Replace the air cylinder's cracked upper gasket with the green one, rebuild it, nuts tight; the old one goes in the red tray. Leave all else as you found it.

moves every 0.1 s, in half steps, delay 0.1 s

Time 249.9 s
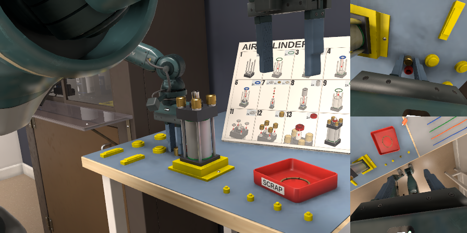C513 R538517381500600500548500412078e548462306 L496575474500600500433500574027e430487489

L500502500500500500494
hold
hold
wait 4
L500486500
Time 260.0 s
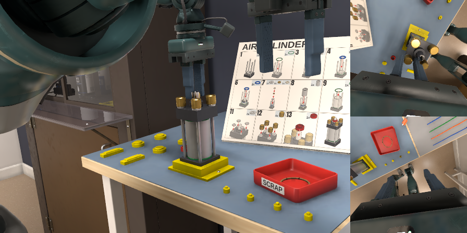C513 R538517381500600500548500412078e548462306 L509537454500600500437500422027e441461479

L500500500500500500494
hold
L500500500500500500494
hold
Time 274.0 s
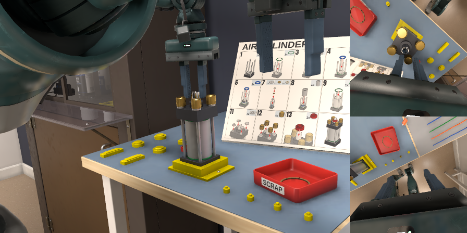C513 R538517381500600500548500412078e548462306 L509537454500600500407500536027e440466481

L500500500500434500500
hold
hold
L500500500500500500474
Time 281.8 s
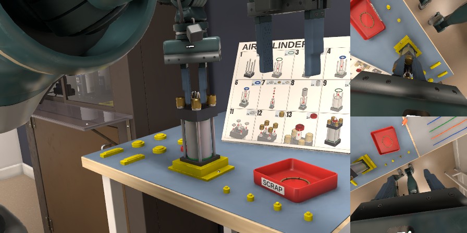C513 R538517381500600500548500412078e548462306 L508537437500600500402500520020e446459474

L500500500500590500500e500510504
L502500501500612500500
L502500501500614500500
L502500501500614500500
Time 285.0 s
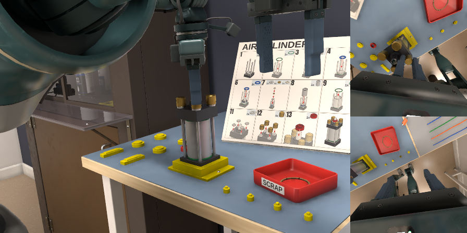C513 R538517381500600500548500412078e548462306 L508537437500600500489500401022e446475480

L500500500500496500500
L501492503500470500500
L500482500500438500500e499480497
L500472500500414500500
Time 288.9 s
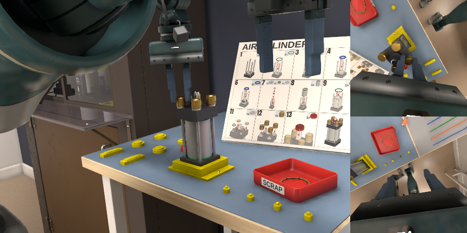C513 R538517381500600500548500412078e548462306 L500537446500600500402500521020e438453478

L502500501499606502500
L502500501500608500500e499516508
L502500501500608500500
L504500500500608500500
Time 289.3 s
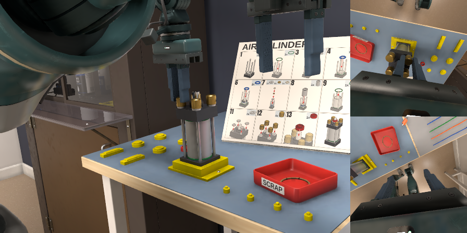C513 R538517381500600500548500412078e548462306 L500537446500600500444500583020e437458480

L504500500500608500500
L504500500500610500500
L504500500498610499500
L503500499498608499500e498514505
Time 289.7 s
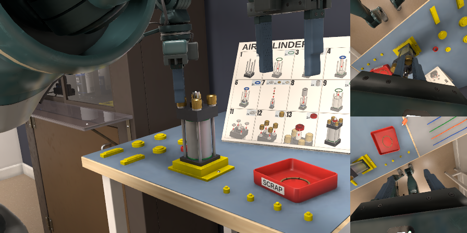C513 R538517381500600500548500412078e548462306 L500537446499600501518500598020e437461482

L503502499498608499500
L503500497498608499500
L503500497498608499500
L502502496500608500500e498510504
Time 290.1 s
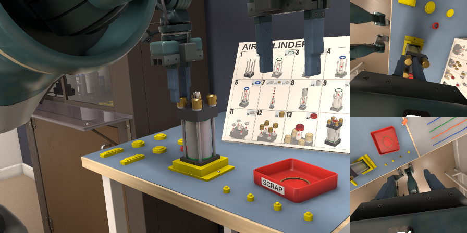C513 R538517381500600500548500412078e548462306 L500537446500600500581500558020e437465483

L501502498500608500500
L501500498500610500500
L501500498500610500500
L503500499500610500500
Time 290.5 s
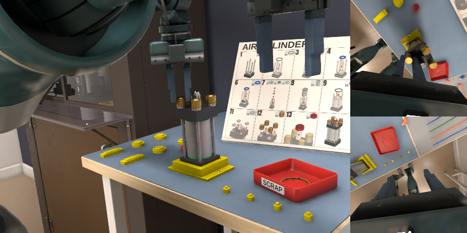C513 R538517381500600500548500412078e548462306 L500537446500600500599500485021e437467484

L502500501500610500500e502506501
L503500499500610500500
L503500499500610500500
L503500499500610500500
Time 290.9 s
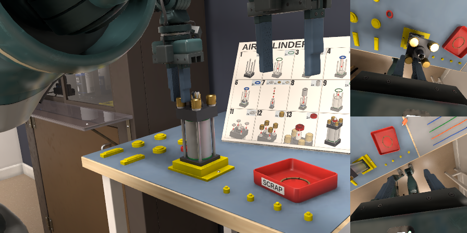C513 R538517381500600500548500412078e548462306 L500537446500600500560500420021e436469484

L503502499500602500500
L501502498500568500500
hold
hold
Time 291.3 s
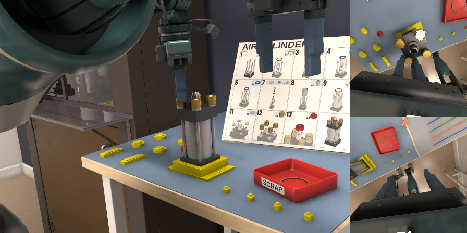C513 R538517381500600500548500412078e548462306 L500537446500600500507500400021e436472485

hold
L502500496500502500510
L502500496500502500506
hold
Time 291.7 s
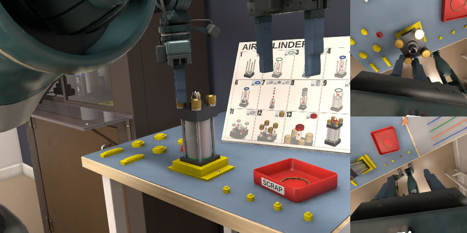C513 R538517381500600500548500412078e548462306 L501537446500600500506500400030e436472485

hold
L500496500500484500500
L500486500500456500500e499484497
L500476500500428500500e497476497
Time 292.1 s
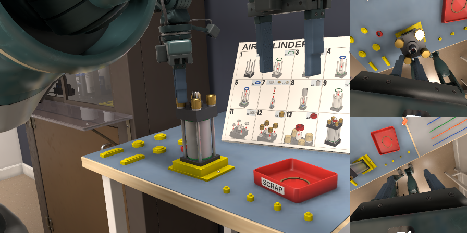C513 R538517381500600500548500412078e548462306 L501536446500600500513500401026e436472485

L500472500500408500500e495472496
L498470499498396499500
L500468500498394499500
L504470500500394500500
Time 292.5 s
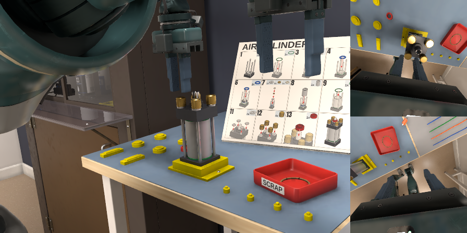C513 R538517381500600500548500412078e548462306 L500530446500600500572500430026e436466484

L509478500500394500500
L516488498500394500500e510476487
L524494500500394500500e516476483
L529498499500394500500
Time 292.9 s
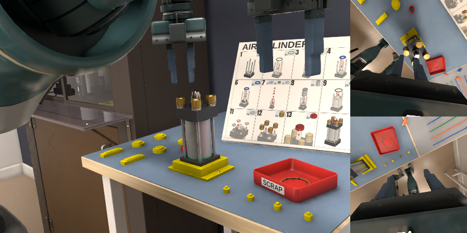C513 R538517381500600500548500412078e548462306 L503526446500600500600500499026e437462482

L529500499501394498500
L527500499501394498500
L527500499500396500500
L527500499498396499500e520484480
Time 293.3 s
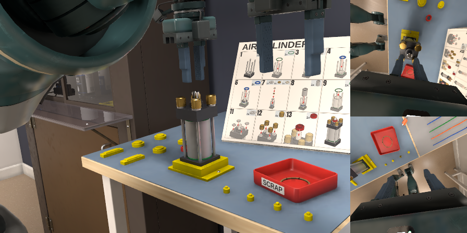C513 R538517381500600500548500412078e548462306 L509526445500600500573500568026e441459478

L529500499501394498500
L527498499501394498500
L525502498500394500500
L520508500500394500500
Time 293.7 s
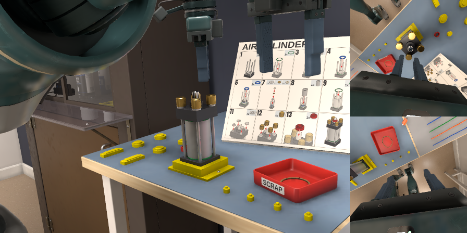C513 R538517381500600500548500412078e548462306 L514526445500600500507500600026e445456474

L513516499500394500500e512486481
L505522498500394500500
L502524501500394500500
L500526500501394498500
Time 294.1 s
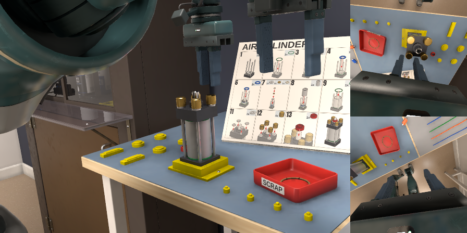C513 R538517381500600500548500412078e548462306 L517530445500600500436500577026e448454470

L500528500501394498500
L499526497500402500500
L501522498500412500500
L500516500500436500500
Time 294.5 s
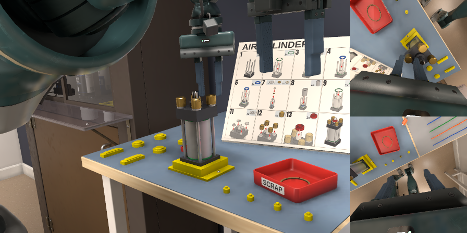C513 R538517381500600500548500412078e548462306 L517535445500600500401500515026e450452468

L499508502500468500500
L500502500500492500474e502494495
hold
hold
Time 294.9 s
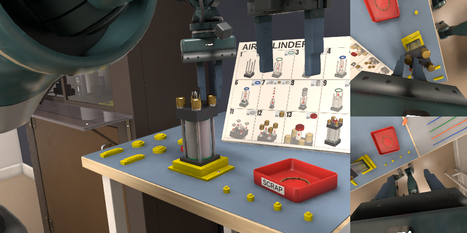C513 R538517381500600500548500412078e548462306 L517537445500600500400500493021e451451466

hold
hold
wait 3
L500498500500544500500
L500500500500588500500
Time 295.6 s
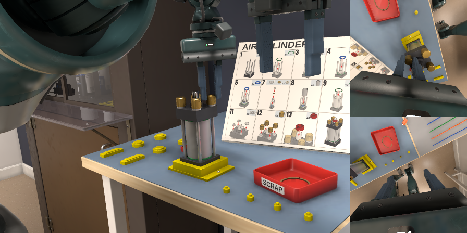C513 R538517381500600500548500412078e548462306 L517537445500600500400500496020e451451466

L500500500500608500500
L500500500500608500500
L500500500500610500500
L503500499499610502500
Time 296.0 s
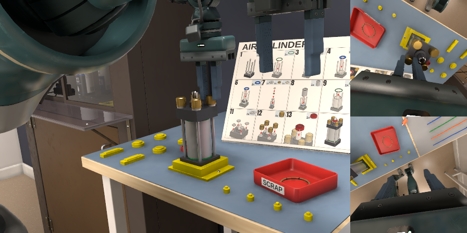C513 R538517381500600500548500412078e548462306 L516537445500600500425500566020e450455470

L503500499499610502500
L503500499500610500500e499516508
L503500499498610499500
L503500499498610499500
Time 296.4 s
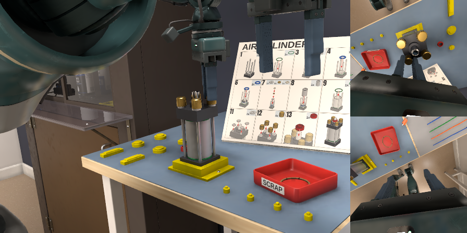C513 R538517381500600500548500412078e548462306 L516537445500600500494500600020e450460472

L503500499498610499500
L503500499498610499500
L502500496498610499500
L502500496500610500500e500512504
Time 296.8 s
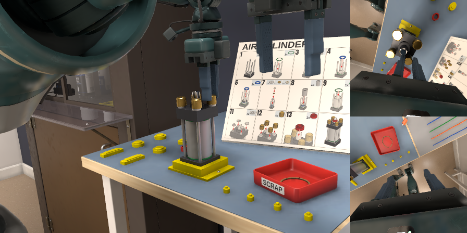C513 R538517381500600500548500412078e548462306 L517537446500600500566500575020e449464474

L502500496500610500500
L500500496500612500500
L499500497499612502500
L500500500499612502500
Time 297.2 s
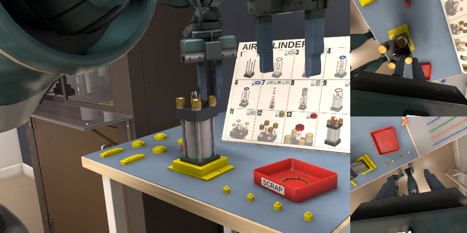C513 R538517381500600500548500412078e548462306 L517537445500600500600500507021e449467475

L500500500499612502500
L502500501500610500500e499508502
L502500501500612500500
L503500499500612500500
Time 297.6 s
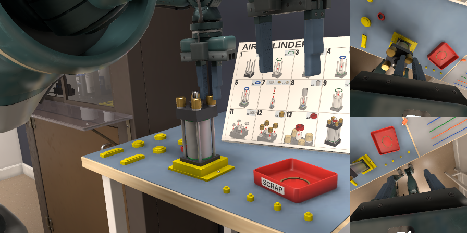C513 R538517381500600500548500412078e548462306 L517537445500600500576500435021e449470476

L501500498500612500500
L501502498500604500500
L501502498500568500500
L501502498500528500500
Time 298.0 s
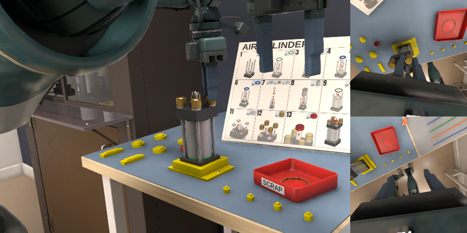C513 R538517381500600500548500412078e548462306 L517537445500600500511500401021e449472477

hold
hold
L499502497499502502510
L499502497499502502506
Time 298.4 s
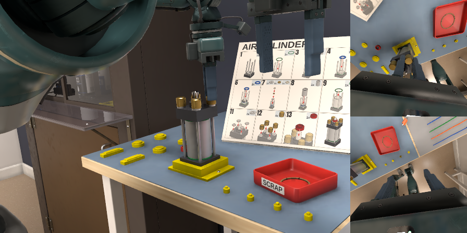C513 R538517381500600500548500412078e548462306 L517537445500600500506500400020e449473477

hold
hold
L502496501500498500500
L502484501500490500500
L498468499501478498500
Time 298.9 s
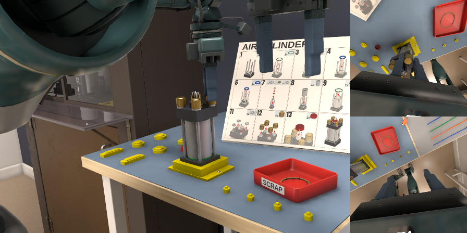C513 R538517381500600500548500412078e548462306 L517537445500600500507500400026e449473477

L491452492501454498500e489464500
L479444482500432500500e485456500
L464464467500418500500e481462503
L456492457500416500500e482474505
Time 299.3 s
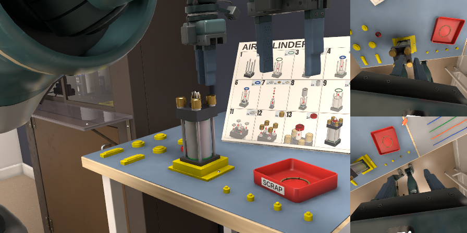C513 R538517381500600500548500412078e548462306 L514527443500600500542500409026e447466477

L466518468498432499500e489490504
L487528485498452499500
L496534498500466500500
L500534500500472500500
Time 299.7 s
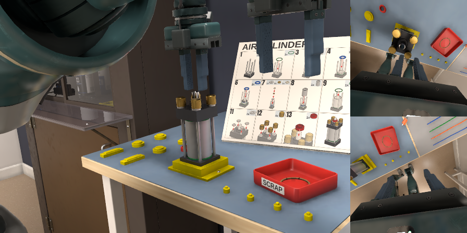C513 R538517381500600500548500412078e548462306 L508531437500600500577500436026e445463477

L500532500500476500500
L500526500500478500500
L500516500
L500506500500496500474
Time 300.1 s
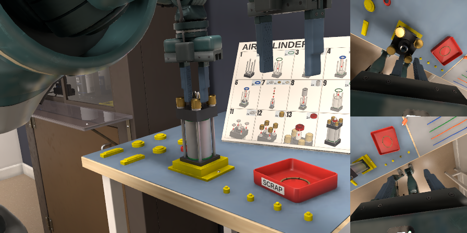C513 R538517381500600500548500412078e548462306 L508537437500600500587500450026e446466477

hold
hold
hold
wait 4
L503500499500536500500
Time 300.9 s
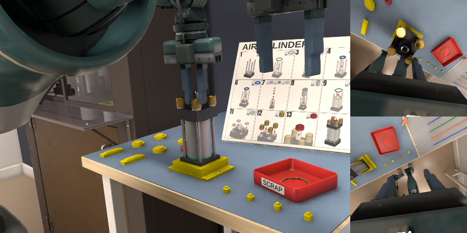C513 R538517381500600500548500412078e548462306 L508537437500600500587500451020e446466477

L503500499500574500500
L503500499500594500500
L503500499500596500500
L503500499500596500500e499504502
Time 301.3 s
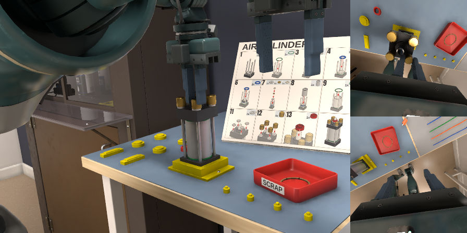C513 R538517381500600500548500412078e548462306 L508537437500600500561500421021e446468478

L503500499500590500500
L501500498500560500500
hold
hold
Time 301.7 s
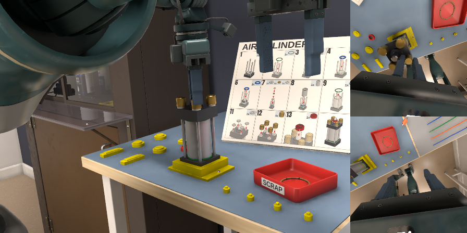C513 R538517381500600500548500412078e548462306 L508537437500600501509501400021e446469478

hold
L501500498498502499510
L501500498498502499506
hold
hold
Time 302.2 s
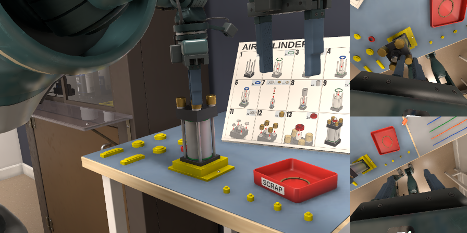C513 R538517381500600500548500412078e548462306 L508537437500600500506500400020e446469478

hold
hold
hold
hold
L500492500
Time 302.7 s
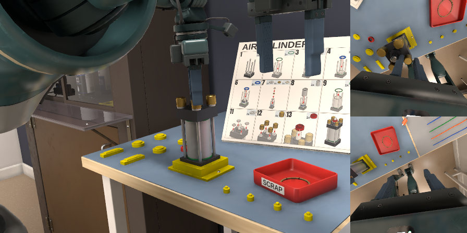C513 R538517381500600500548500412078e548462306 L508537437501600500506500400026e446469478

L500478500
L498462510500496500500
L494452528500488500500
L490458557499476502500
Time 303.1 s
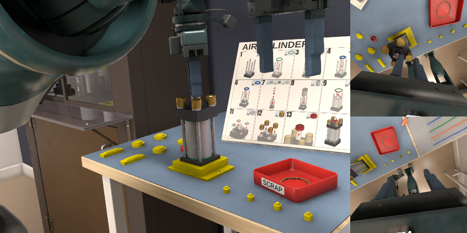C513 R538517381500600500548500412078e548462306 L508532438501600500508500400026e445468479

L486476588499462502500
L481496608500452500510
L480504616500448500500
L480516611500450500500
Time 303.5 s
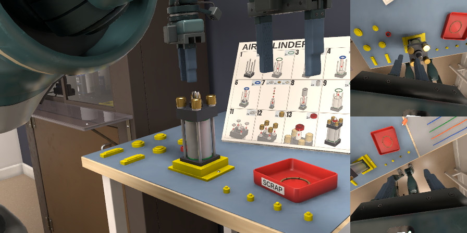C513 R538517381500600500548500412078e548462306 L505527457501600500535499406035e436466484

L481532608502454501500e463514519
L484558591502460501500e474522515
L489582570502470501500
L492602544500480500500
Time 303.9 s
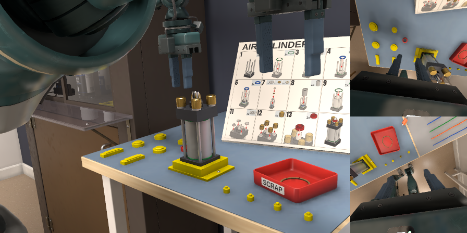C513 R538517381500600500548500412078e548462306 L502536478500600500563500422036e428469488

L497610523500490500500
L499608508
L502602501
L500582500
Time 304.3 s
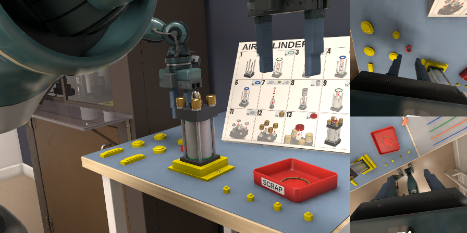C513 R538517381500600500548500412078e548462306 L501558482500600500568500426036e429480489

L500558500
L500532500
L500514500
hold
